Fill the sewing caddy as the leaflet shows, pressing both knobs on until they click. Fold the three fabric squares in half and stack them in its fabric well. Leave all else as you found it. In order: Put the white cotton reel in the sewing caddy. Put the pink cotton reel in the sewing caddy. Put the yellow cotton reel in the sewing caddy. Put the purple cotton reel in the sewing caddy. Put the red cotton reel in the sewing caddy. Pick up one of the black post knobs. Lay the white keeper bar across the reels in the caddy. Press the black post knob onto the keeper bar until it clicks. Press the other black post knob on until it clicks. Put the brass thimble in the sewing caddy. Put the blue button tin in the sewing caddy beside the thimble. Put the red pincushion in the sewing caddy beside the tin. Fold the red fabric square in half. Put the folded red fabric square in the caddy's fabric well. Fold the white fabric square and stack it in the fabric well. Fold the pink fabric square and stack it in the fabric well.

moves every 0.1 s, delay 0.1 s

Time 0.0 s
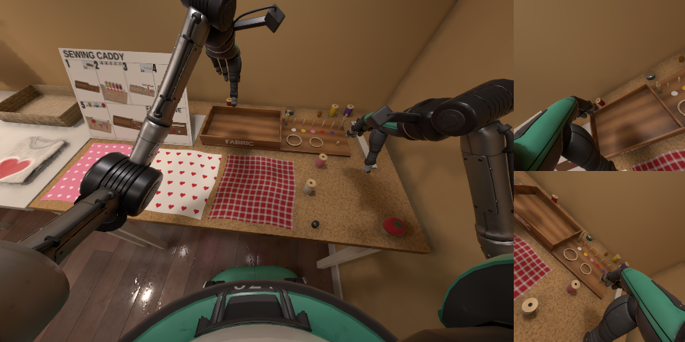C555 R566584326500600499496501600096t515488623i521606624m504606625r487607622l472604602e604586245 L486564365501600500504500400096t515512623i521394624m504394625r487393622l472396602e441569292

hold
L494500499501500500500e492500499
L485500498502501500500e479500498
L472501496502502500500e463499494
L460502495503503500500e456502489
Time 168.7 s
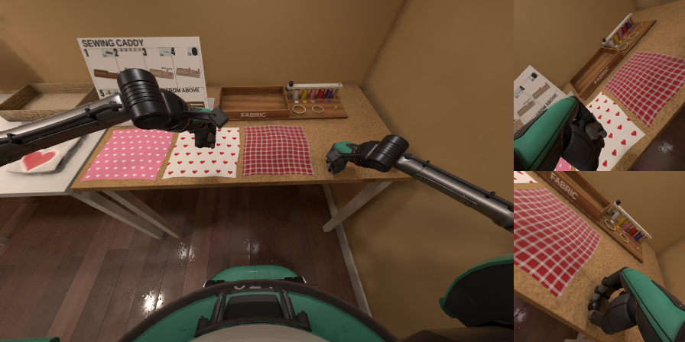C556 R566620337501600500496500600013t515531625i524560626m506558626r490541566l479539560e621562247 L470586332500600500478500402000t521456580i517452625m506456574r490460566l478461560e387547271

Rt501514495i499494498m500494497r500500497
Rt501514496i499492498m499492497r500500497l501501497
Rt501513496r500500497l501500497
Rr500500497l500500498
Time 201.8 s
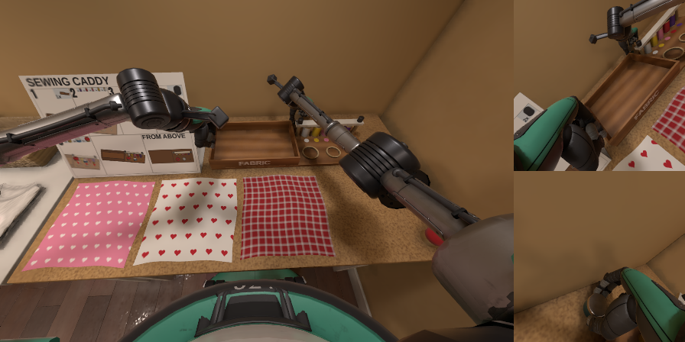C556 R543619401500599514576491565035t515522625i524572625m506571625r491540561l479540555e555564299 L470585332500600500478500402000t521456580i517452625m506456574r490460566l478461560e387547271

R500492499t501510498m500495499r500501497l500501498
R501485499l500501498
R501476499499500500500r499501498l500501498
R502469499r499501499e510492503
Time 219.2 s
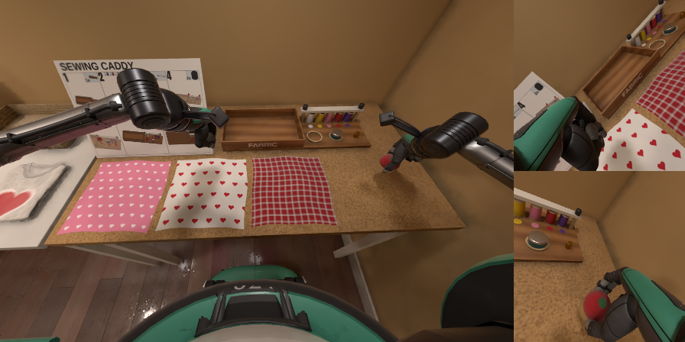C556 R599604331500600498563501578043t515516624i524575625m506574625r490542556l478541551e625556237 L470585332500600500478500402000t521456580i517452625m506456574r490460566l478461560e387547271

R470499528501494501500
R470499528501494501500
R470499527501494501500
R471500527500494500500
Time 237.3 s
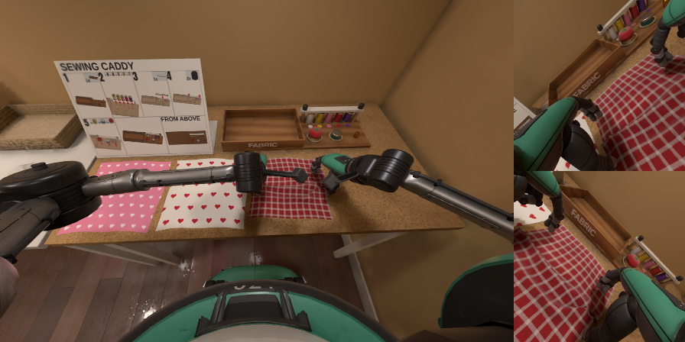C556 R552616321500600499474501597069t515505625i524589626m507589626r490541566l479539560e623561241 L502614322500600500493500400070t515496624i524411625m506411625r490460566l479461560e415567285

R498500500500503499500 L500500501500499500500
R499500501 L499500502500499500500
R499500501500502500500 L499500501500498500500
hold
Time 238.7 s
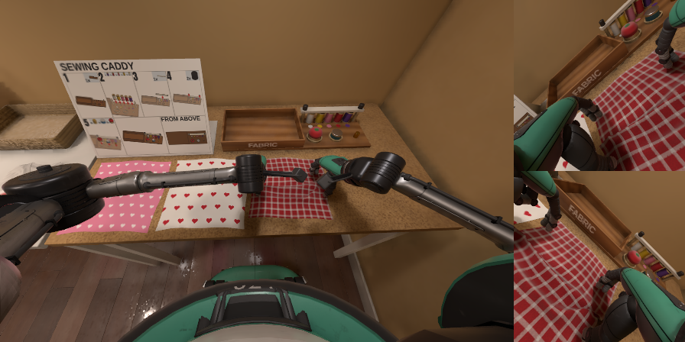C556 R551618321500600498478502598069t515505625i524589626m507589626r490541566l479539560e621565241 L502617323500600499496499400070t515496624i524411625m506411625r490460566l479461560e416569285

R500504500 L500504499
hold
hold
hold
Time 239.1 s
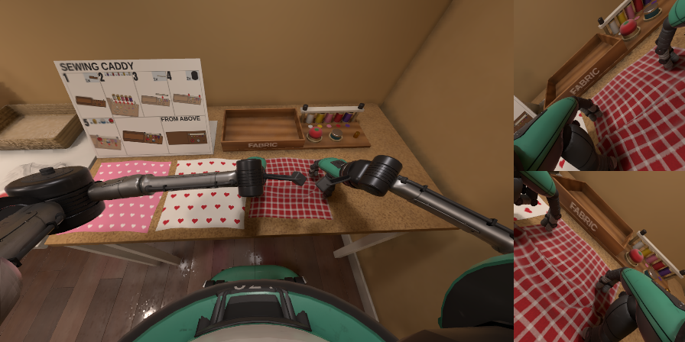C556 R551620321500600498478502598069t515505625i524589626m507589626r490541566l479539560e620566241 L502619323500600500496500400070t515496624i524411625m506411625r490460566l479461560e416569284

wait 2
R500501500 L500500500
R500502500 L500502500
R500504500 L500504500
R500505500 L500505500
R500505499m500501500 L500504500
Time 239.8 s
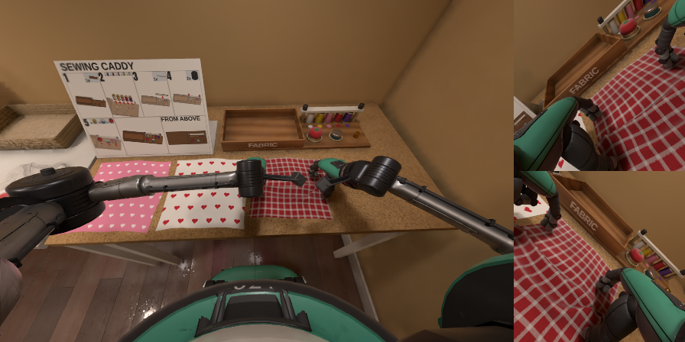C556 R551621321500600498478502598069t515505625i524589626m506588626r490541566l479539560e620566241 L502620323500600500496500400070t515496624i524411625m506411625r490460566l479461560e416570284

R500505499 L500505500
Rm500502500
Lt500499500
R501505499
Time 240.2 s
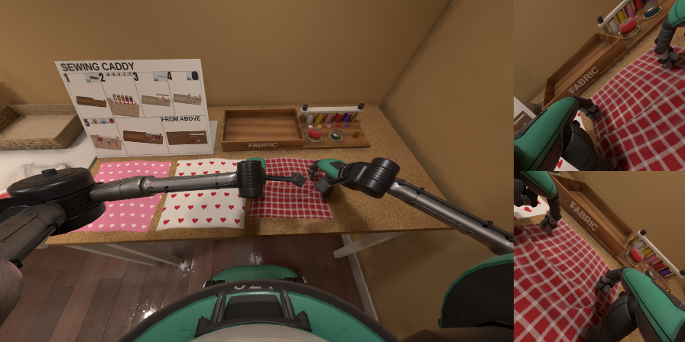C555 R551622321499600499478501598069t515505624i524589625m506588625r490541566l479539560e620567241 L502620324500600501496501400070t515496624i524411625m506411625r490460566l479461560e416570285

Rm500502501
hold
Rm500502501 Lt501498500
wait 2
Rt501499500m501503502
Lm500499501
hold
Lt501498501
hold
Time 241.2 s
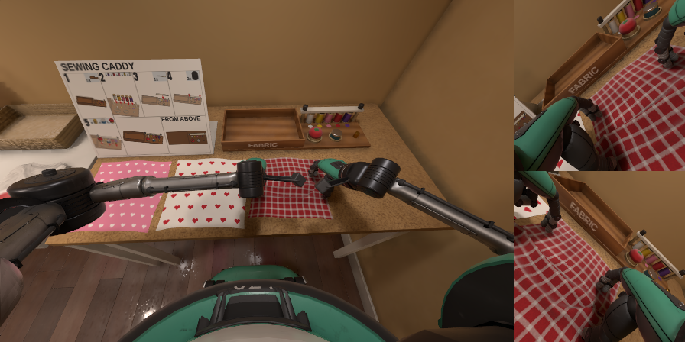C555 R551621321499600500478500598070t515504624i524589625m506589625r490541566l479539560e620566241 L502620324500600501496501400070t515496624i524411625m506411625r490460566l479461560e416570285

hold
R500505500499500500500m500504501 Lt501498500
L500504500
Rt500501500
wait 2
Rm501505501 L500505500
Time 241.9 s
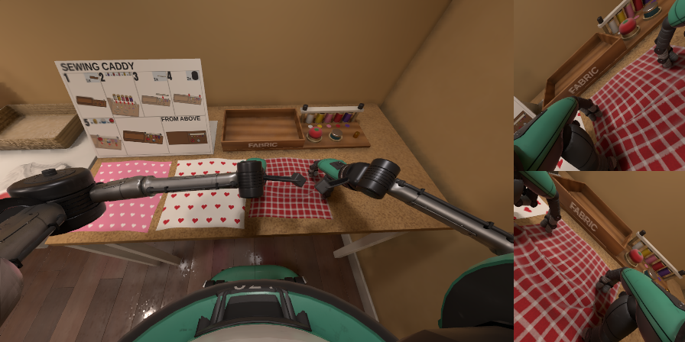C555 R551621321500600500478500598070t515504624i524589625m506588625r490541566l479539560e620566241 L502620324500600501496501400070t515496624i524411625m506411625r490460566l479461560e416570285

hold
Lt502498500
Rm501505501
Rm501506501
Rt500506500i500495500m500496500 Lt501493500i500506500m500505500
Rt500511500i500489500m500489500 Lt500488500i500512500m500511500
Rt500512500i500489500m500488500 Lt500487500i500512500m500512500
Rt500512500i500488500m500499500 Lt500499500i500512500m501500500
Rt500499500i500488500m500502500 L499505500i500512500m500498500
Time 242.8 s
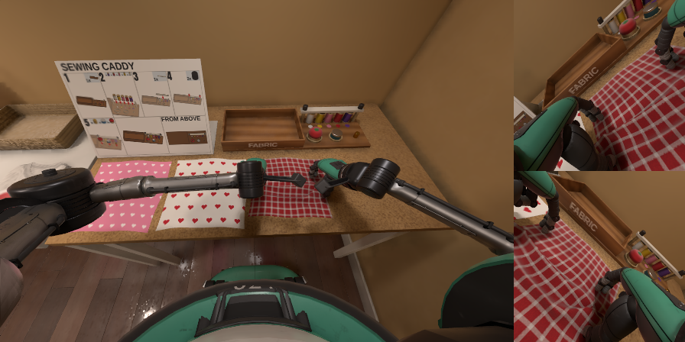C556 R551621322499600500478500598059t515508624i524580626m506585626r490541566l479539560e620567241 L502620324500600501496501400059t514492624i524421625m506413626r490460566l479461560e416570285

R501505498t501501500i500497500m500498500 Lt501495500i500501500m500503500
Rt501511499i499496499m500492499r500500499l500500499 L500504499t501483499i499504499m500509499r500500498l500499498
Rt502522498i499491498m500488498r500500497l501500497 Lt502473497i498509498m500514498r500500497l501500497
Rt502528495i498487497m500485497 L499505500t502471495i499512497m500514497l501500497
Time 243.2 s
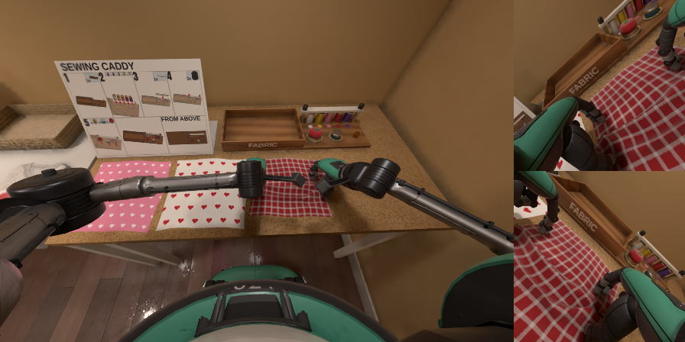C556 R551621321499600500478500598055t515510624i524575626m506584625r490541565l479539560e620566241 L502620323500600501496501400055t514491624i524426625m506415625r490460566l479461560e416570284

Rt502527495i499486497m500488498r500500497 L499504502t503473494i499512497m500511497r500500497l501500497
Rt503525494i499489498m500490498r500500497l501500498 Lt502481495i500510498m500510498r500500497
Rt501514497i500490499m500491499l500500498 L500503501t501490498i499510499m500508500l500500498
Rt501508498i499491499m500493499r500500497l500500498 L500504499t500494499i499509499m500507500r500500497l500500498
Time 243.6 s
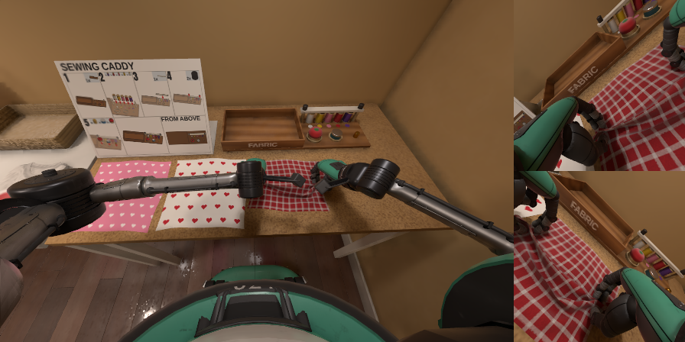C556 R551622321499600499478501598012t516538620i523561623m506567622r490541562l479539556e620566240 L502621323500600501496501400010t517460619i523438623m506432622r490460562l479461556e416570284

R501504498t500506498i499491498m500494499l500500498 Lt500494499i499509498m500506499l500500498
Rt500504499i499492498m500495500r500501497l500501498 Lt500496499i499509498m500505499r500499497l500499498
R501505498t500500501i500493499m500498501l500501498 L499505497t500501501i500507499m500502501l500499498
Rt499496502i500495500m500500501r500501498l500501498 Lt499504502i500506500m500499502r500499498
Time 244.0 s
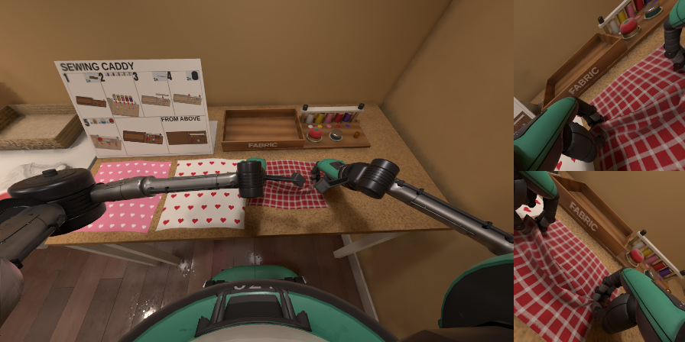C556 R551622322499600500478500598001t517543619i523558623m506560622r490541559l479540554e620567241 L502621324500600501497501400000t517456619i523442624m506440622r490460559l479461553e416570284

R501506497t499495502i500496500m500500501 Lt499506503l500499499
Rt499495502i500497500m500501501r499501499l500501499 Lt499506503i500504500m500499501r499499499
Rt499495502i500498500l500501500 Lt499505502m500499501
Rt499496502m500501501r500500501l500500501 Lt499504501r500499501l500500501
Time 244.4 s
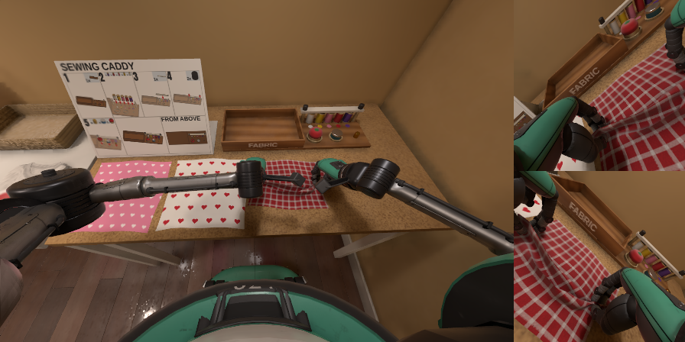C556 R551622322499600500478499598005t516538621i523556624m506560623r490542557l478541552e620567240 L502620324500600502497502400005t516461622i524443625m506439624r490459557l478459552e416570284

Rt500496501m500501501r500500503l501499503 L501507496r500500503l501501503
Rt500497501i500499500m500501501r500499504l501499503 Lt500503501r500501504l501501503
Rr500499504l501499503 L501507496498501501500i500503500m500499501r500501504l501501503
R500506497t500497501i500500501m500502500r500500502 L501506497t500502501i500501500r500500502
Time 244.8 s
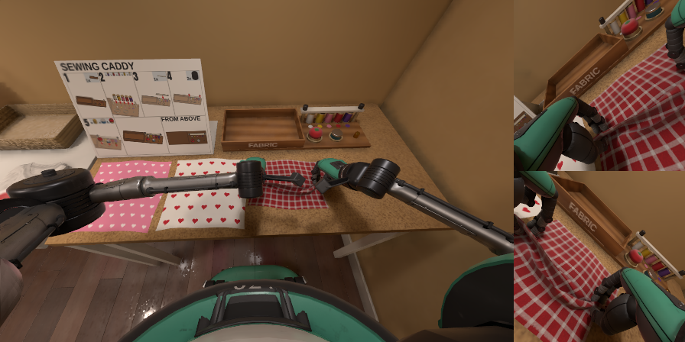C556 R551622322499600500479499598009t515535623i523556625m506561624r490542559l479540554e620566240 L502620324500600502497502400010t515465623i524443625m506438624r490458560l479460554e416570284

R500504499t500494501i501505501m500504501r500500502l500500502 L501504499t500505501i500496500m500497501r500500502l500500502
R500502500t500491502i501510501m500507501r500499503l500499503 L501503500t500508501i500490500m500494500r500501503l500500502
R501501501t500492501i501512500r500498503l500499504 L501501502t500508500i500488500m500494500r500502503
R501500503t500492501i500513501m500506501r500499503l500499502 L500500504t500510501i500488501m500494501r500501503l500500502
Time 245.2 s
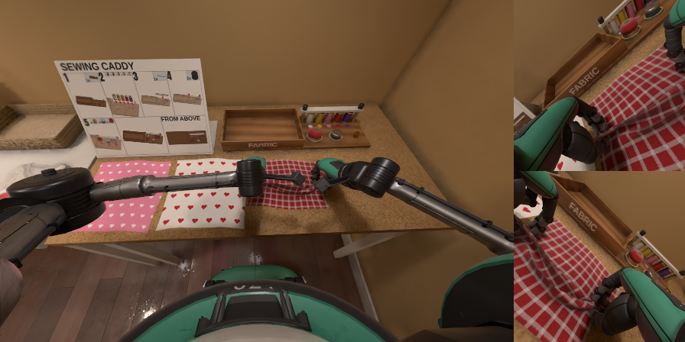C556 R551621322499600500478500598014t515532624i523558625m506564625r490541563l479540557e620567241 L502620324500600501496501400014t515467624i523441625m506436625r490459563l479460557e416570284

R500500504t499493500i500509500m500504500r500500502l500500501 L500500504t500508500i500491500m500498500r500500502
R500500504t499494500i500506500m500504500 L500500504t500506500i500493500l500500502
R500501503t500498500 L500501504t500504500
R500501502t500501500i500499500m500500501 L500500503t500499500i500500501
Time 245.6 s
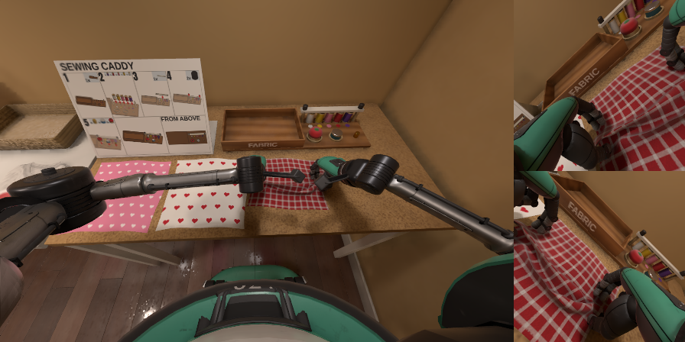C556 R551621323500600499478501598032t515523624i524571625m506570625r490540566l478539559e619568242 L502620326500600500496500400032t515477624i523429625m506431625r490460566l478460559e417570285

Rt500508499i500498500m500497500 Lt501492499i500502500m500502499
Rt501517497i499493499m500493498r500501498l501501498 Lt501482497i499507499m500507498r500500497l501500498
Rt502524493i499489498m500489496r500500497 Lt502476493i499511497m499511496
Rt502516495i499491498m500492497r500500497l501500497 Lt501482495r500500497l501500497
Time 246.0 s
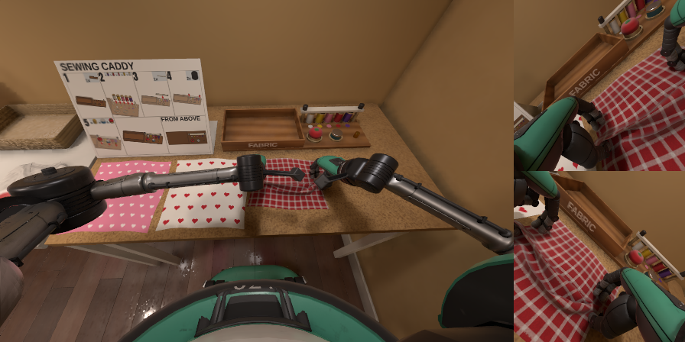C556 R551621324500600499478501598024t515530623i524570625m506567625r490540565l479539559e619568242 L502620327500600500496500400023t516471623i523431625m506434624r490460565l479460559e417570285

Rt500504499i500496499m500497500r500500497l500500498 Lt499513503i501496501m500493502r500500502l500500501
Rt499495503i500501501m500501502r500500497l500500498 Lm501490504r500500502
Rt499493503r500500497l500500498 Li501494502
Rt499493503i500502501m500501501r500500497l500501498 L500501500r500500501
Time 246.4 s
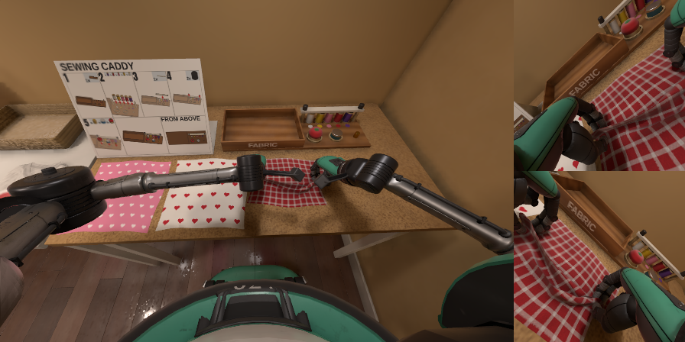C556 R551622324500600499478501598005t516542620i523562624m506561623r490540562l479540556e619568242 L502620327500600500496500400021t515469623i523433625m506434624r490460565l479460558e417570285

R500502500i501501501r500501498l500501498 L500503500
R500504500r500502500l500501500 L500505500
R500505500t500498501r500501502l500500501 Li500499500
Rm500500501r500500503l500499502
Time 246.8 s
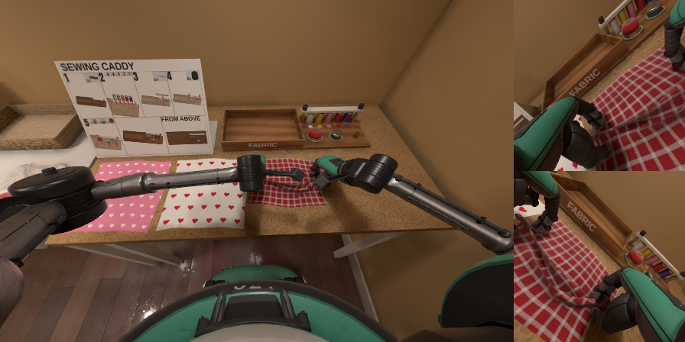C556 R551622324499600499478500598011t516536623i523562625m506561624r490541559l479541554e619568242 L502620327500600501496501400028t515475624i524432625m506432625r490460566l479460559e417570285

Rt500497501l501499502 Li500498500m500499500
Rr500500502l501499502
Rr500500502
Rl500500502 Lt501502501i501498501
R500504499 L500504500m500499501
Rr500500501
hold
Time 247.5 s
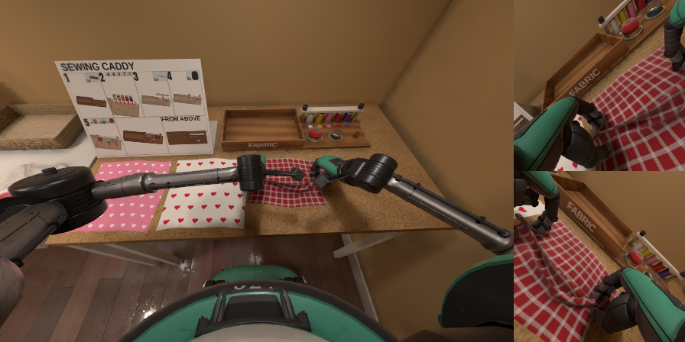C556 R551621324500600500478500598011t515536623i523562625m506561625r490541564l479540558e619568242 L502620327500600500496500400028t515474624i524432625m506431625r490460566l479460559e417570285

hold
R500502499 L500502500m500499500
R500499499 L500499500t501503501
R500497500 L500497500
R500496500 L500495500
R500496500 Lt500499500i500501500
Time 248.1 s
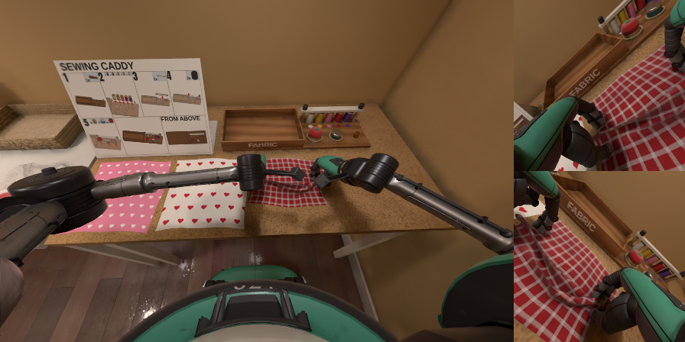C556 R551621323500600499478501598014t515533624i524563625m506561625r490541564l479540558e619568242 L502620326500600500496500400032t516477625i524430626m506431625r490460566l479460559e417570285

Rt500493500i500504500m500506500r500500502l500500501 Lt499498499
Rt500491500i500506500m500507500
Ri500505500r500499501
Rm500503500
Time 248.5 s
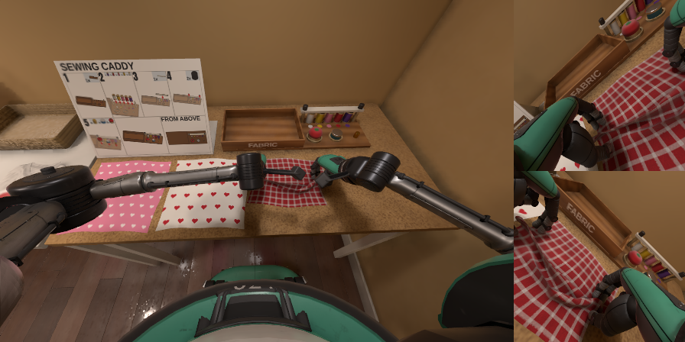C556 R551620324499600499478501598023t515528624i524567625m506566625r491541566l479540559e619567242 L502619327500600500496500400030t515475625i524431626m506431625r490460566l479460559e417569285

Rt500499500
R499500501 L500500501
R498500502500499500500 L500500502
R498500503500498500500 L500500503500501500500
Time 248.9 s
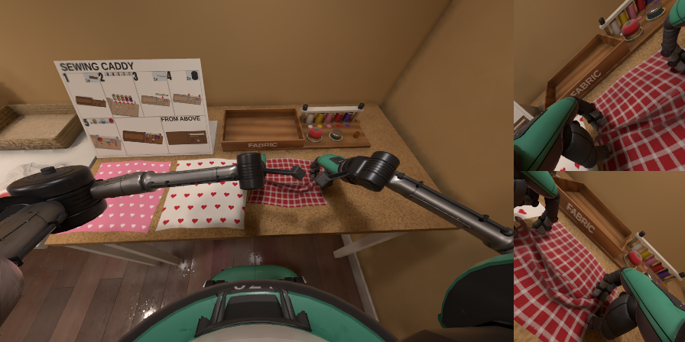C556 R551620324499600499478501598030t515524624i524569625m506569625r491540566l479540559e619568242 L502619327500600500496500400030t515475624i524431626m506431625r490460566l479460559e417569285

R498501503500498500500 L500500503
R498501502500498500500 L500500503500501500500
R498501502 L500500503
R499500502500499500500
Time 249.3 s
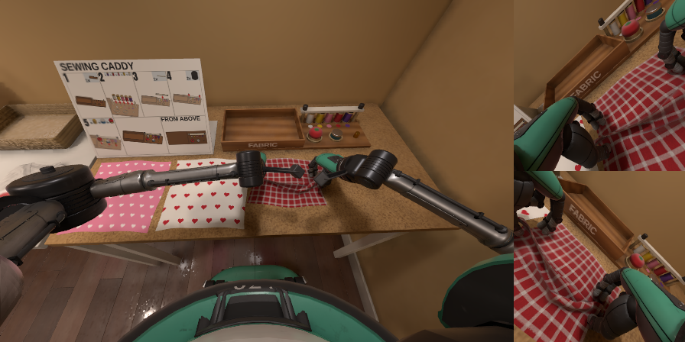C556 R550620325500600499475501597030t515524624i524569625m506569625r491540566l479540559e618569243 L502619328500600500494500400030t515475624i524431626m506431625r490460566l479460559e417569285

hold
L500500500
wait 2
R500501500 L500501500
R500502500 L500502500
R500503500 L500503500
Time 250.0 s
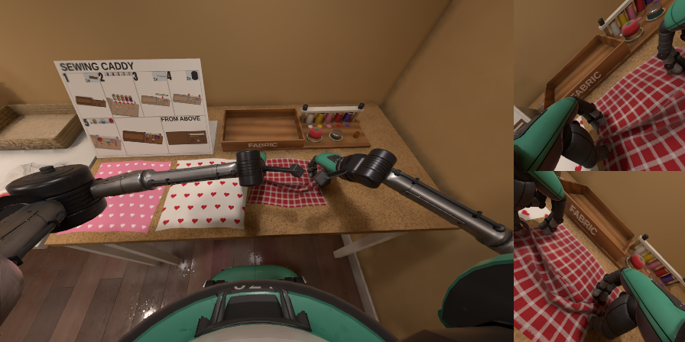C556 R550621326500600499475501597030t515524624i524569625m506569625r491540566l479540559e618569244 L502619329500600500494500400030t515475624i524431626m506431625r490460566l479460559e417569285

R500503500 L500503500
R499503500 L500503500
L500503499i499500500
R500504500
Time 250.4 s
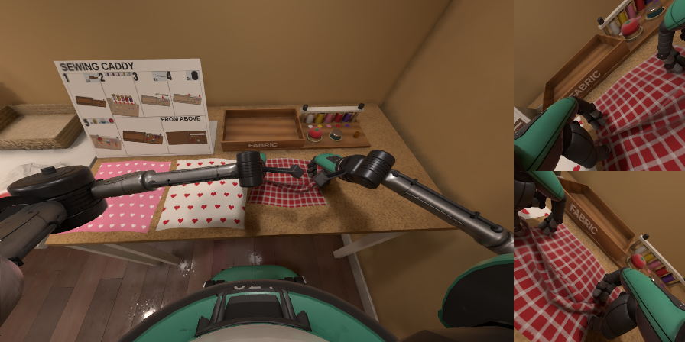C556 R550621326500600499475501597030t515524624i524569625m506569625r491540566l479540559e618570244 L502620329500600501494501400030t515475624i524431626m506431625r490460566l479460559e417570285

R500503500 L500503500499500500500
Lt501500500
Rt500501501 Li500500499
hold
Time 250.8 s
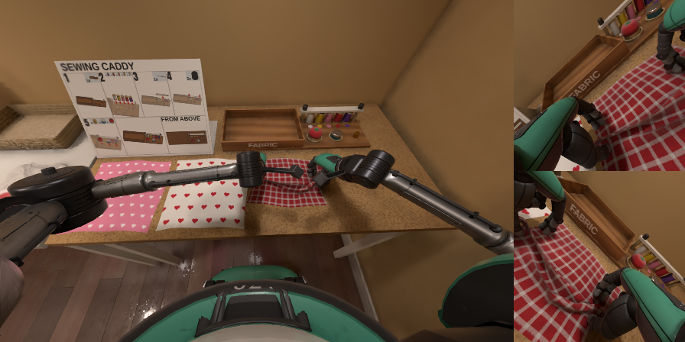C556 R550621326500600499475501597030t515524624i524569625m506569625r491540566l479540559e618570244 L502620329500600500494500400029t514475624i523431625m506431625r490460566l479460559e417570285

Ri500500501m500501501 L499503499
Rt500503500m500499500 Lm500501500
Rt500507500i500495500m500495500 L499503501t501496500i500503500m500505500
R500504502i500494500m500495500 L499503502i500503501
R500503503t500503499i500493499m500495500 L500503503m500505500
R500503504i500494500m500495500 L500503504t500494500i500504501m500506500
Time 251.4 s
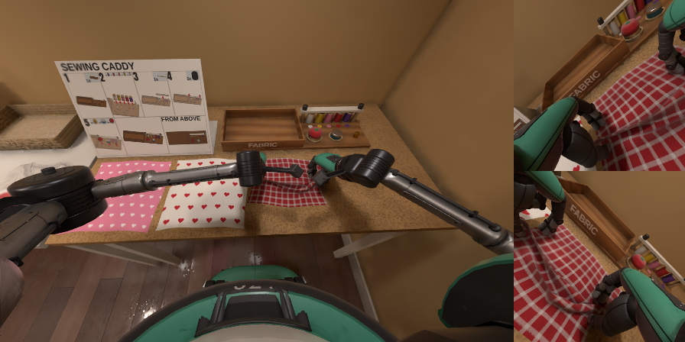C555 R549621326500600499474501597025t514525626i524564626m506564625r491540566l479540559e618570244 L502620329500600500494500400027t515475625i523433625m507433626r490460566l479460559e417570285

R500503505i500494500m500495500 L500503504i500505500m500505500
R500503505i500495500m500495500 L500504504t500494500i501505500m500506500
R499503504t501503500i500494500m500495500 L499504504t500492500i501506500m500506500
R499503504i500495500m500495500 L499503504t501496499i500506500m500506500
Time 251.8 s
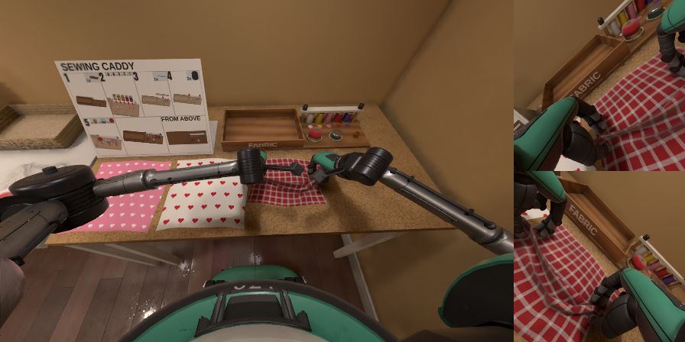C555 R549621328500600499474501597019t514524625i524557625m506558625r491540566l479540559e617571245 L503620330500600500494500400021t514475625i524439626m507440626r490460566l479460559e417570286

Ri500494500m500495500 L499503504i500506500m500506500
R500503502i500494499m500495500 L499503504i500506500m500506500
Rt501505499i500494499m500495500 Li500506499m500506499
Ri500495499m500494500 Li500506500m500506500
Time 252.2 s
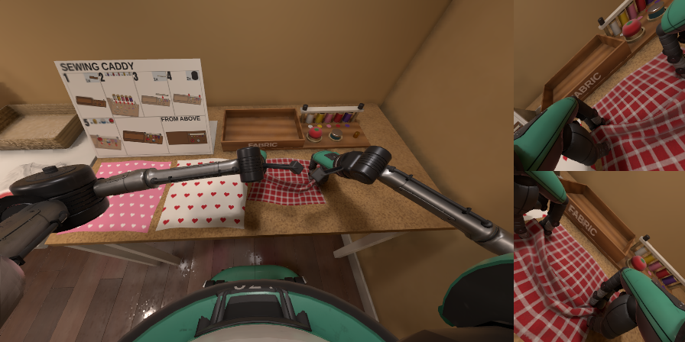C556 R549621328500600499474501597015t514521625i524550625m506553626r491540566l479540559e616571245 L502620331500600500494500400010t515472625i524446626m507448626r490460566l479460559e418569286

Rt501508499i500498500m500496500 L499503500i500506499m500505500
Rt501514497i498497499m499496497r500500499
Rt502522494i497493497m499492495r500500497l500500498 Lt500491498i498503499m499503498
Rt502525492i497491496m499490494 L499504498t501482496i497506498m499508496r500499498l500500498
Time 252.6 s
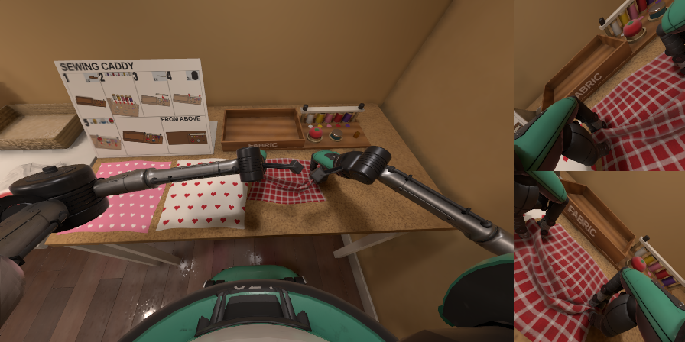C556 R549621328500600499474501597003t515529624i523546624m506548624r491540565l479540559e616572245 L502620332500600500494500400005t515472625i524452625m507452626r490460566l479460559e418569285

Rr500500497l501500497 Lt502475492i497508496m498511494r500500497
Rr500500497 Lr500500497l501500497
Rt502523493i496491496m497492496l501501498 Li497509496r500500497
Rm497491496r500500497l500500498 Lr500500497l501499498
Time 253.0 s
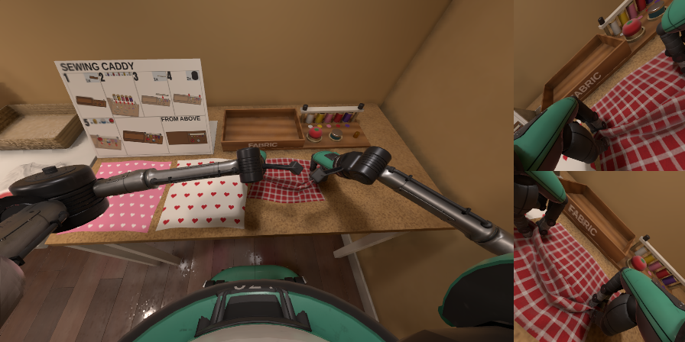C556 R549621328500600499474501597000t515532624i524546624m507547624r491540561l479540556e616571245 L502620331500600500494500400000t516466624i524452625m507454625r490460563l479460556e417569285

Rl500500498 Lr500500497l500500498
Rt503523492r499500497l500500498 Lt501479493i497510496r500500497l500500498
Rt502524492r499501498l500501498 Ll500500498
Rm497491495l500501498 Lr500499497l500499498
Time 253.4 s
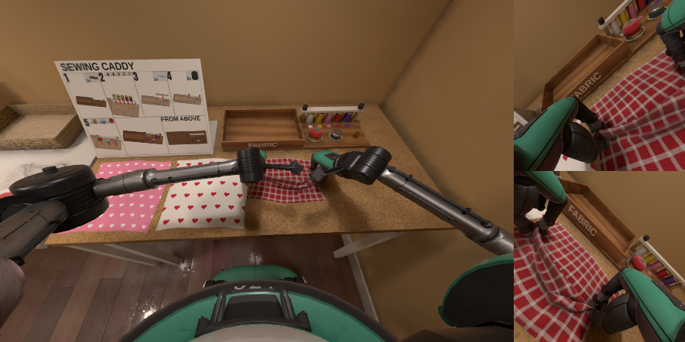C556 R549621328500600499474501597000t515532624i523546624m507546624r490540558l479540553e616571245 L502620331500600500494500400000t516466624i522452625m507454625r490460559l479460554e417569285

R501501501r500501499 L500502500i498511495l500499498
R501499501r500501499l500501499 L499500500
R500496501r500501499l500501499 L499497501r499499499l500499499
R500493501501500499500t502524491r500502499 L499493501t501479492
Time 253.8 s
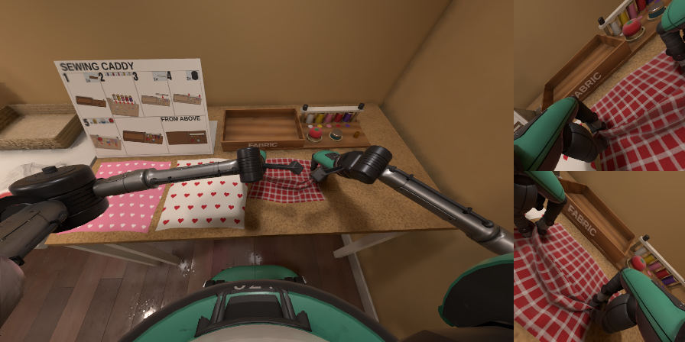C556 R549621328500600499475501597000t515533625i523546624m508546625r490541557l478541552e616571245 L502620331500600500494500400000t516465624i524452625m507454625r490459557l478459552e417569285

R500490502 L499490500r500498499
R500489502 L499490500
R501490503 L499490500
R501491503 L500490501
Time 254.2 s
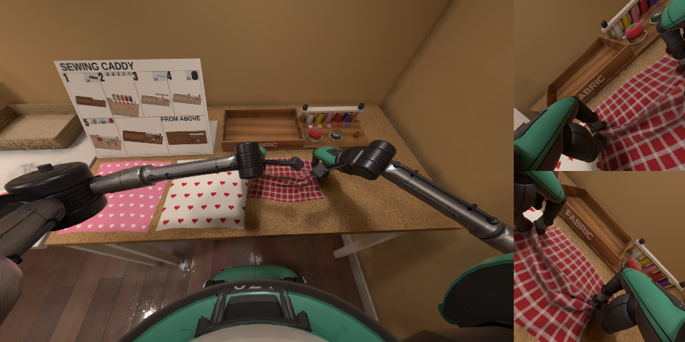C556 R549617329501600500474500597000t515533625i523546624m508547625r490543556l478542551e617571246 L502616331500600500495500400000t516465624i524452625m507454625r490457556l478458551e417568286

R501491504 L499490501r499499500
R501490504 L499490500499501500500
R501490504 L498490501
R501490503 L498490501500500500500
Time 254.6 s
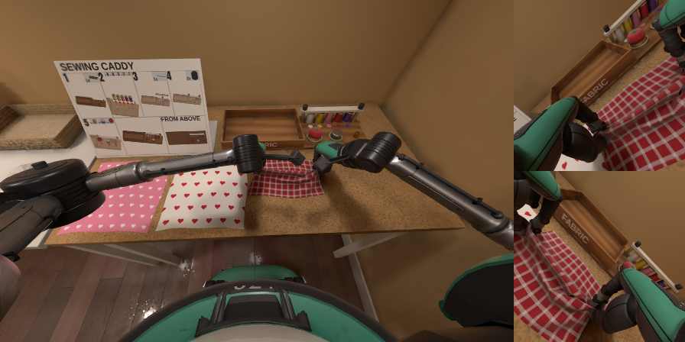C556 R549613331500600500474501597000t515533625i523546624m508547625r490543556l478542551e617570248 L501612331500600499494499400000t516465624i524452625m507454625r490457556l478458551e416567286

R501491504 L498491501
R501491504 L499491501
R501492503 L498492501
R500493502 L498493500
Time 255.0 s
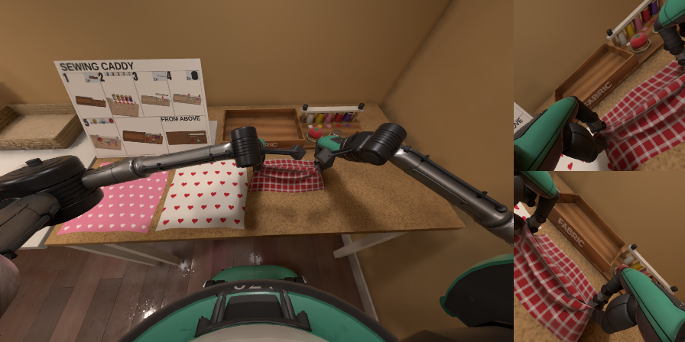C556 R550609332501600500475501597000t515533625i523547624m508547625r490543556l478542551e617569249 L501608332500600500494500400000t516465624i524452625m507454625r490457556l478458551e416566287

R500496501 L499495500
R501498501
hold
hold
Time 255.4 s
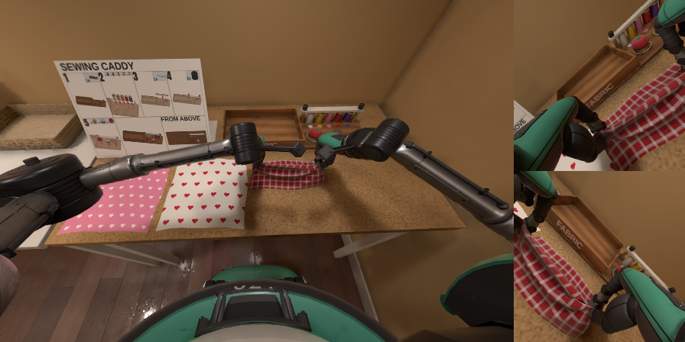C556 R550607333500600500474501597000t515533625i523547624m508546625r490543556l478542551e617569250 L501606332500600499494499400000t516465624i524452625m507454625r490457556l478458551e416565287

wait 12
R500503499 L499503500
R500506499 L499506500e499499500
R500509499 L500509499
R500511499 L500511499
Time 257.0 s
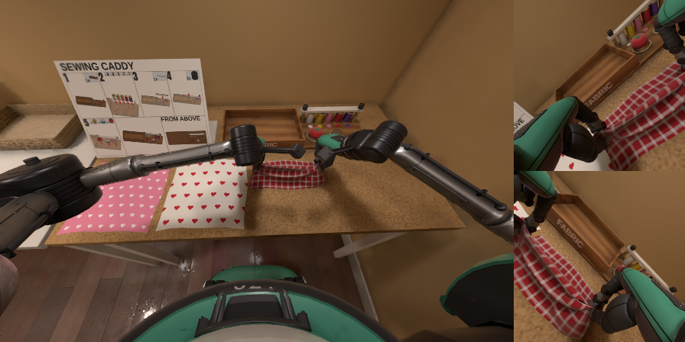C556 R550609333501600500475501597000t515533625i523547624m508546625r490543556l478542551e617569250 L501608332500600499494499400000t516465624i524452625m507454625r490457556l478458551e416565287

R500513499 L500513499
R500513499 L500513499
R499512499 L500512499
R500512499 L500512499
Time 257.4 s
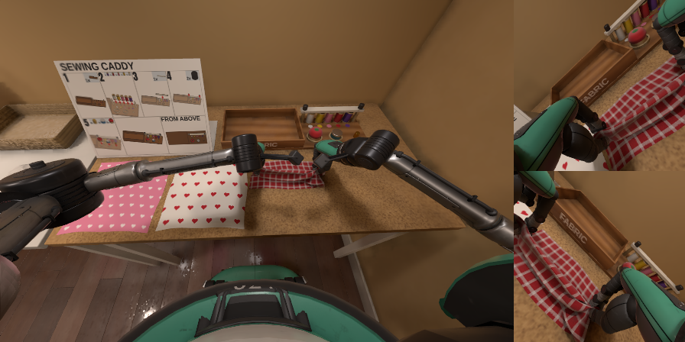C556 R550615332500600499474501597000t515533625i523547624m508547625r490543556l478542551e616571249 L501613332500600499494499400000t516465624i524452625m507454625r490457556l478458551e416567286

R500513499499500500500 L501512500
R499512499 L501512499
R499510500 L500510499
R500507499 L500507500
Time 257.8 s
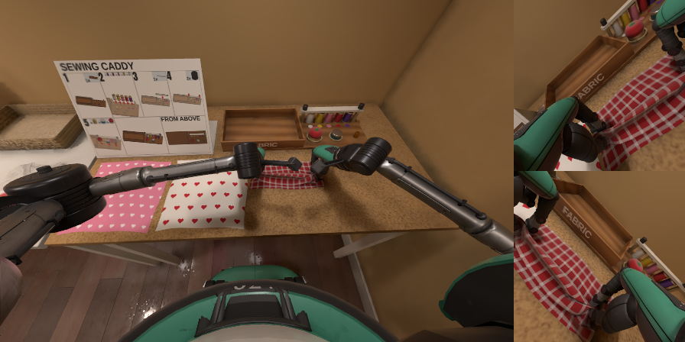C556 R549620332500600499474501597000t515533625i523546624m508546625r490543556l478542551e615572248 L501619331500600499494499400000t516465624i524452625m507454625r490457556l478458551e416569285

R500504499
hold
hold
hold
Rt502521493i498492497m498493496 Lt501481493i497508496m498507495r500501500
